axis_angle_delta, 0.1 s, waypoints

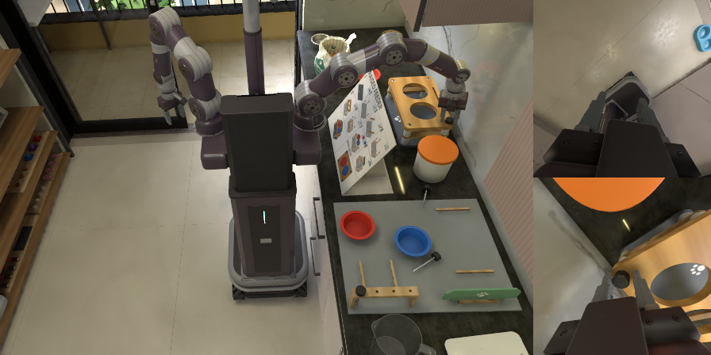R 65 -732 133, 0 -15 -99, 41 90 -14, 38. L 241 365 53, 0 0 -100, 64 -77 0, 56. Base. Camera -1129 -32 1260, 64 1 -77, -3 -100 -4

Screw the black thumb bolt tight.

right position: 0.0 -0.1 0.1; rotation: -0.01 0.14 0.99 22.4; gripper: 3.9
left position: 0.0 0.0 0.0
base: 0.0 0.0 0.0
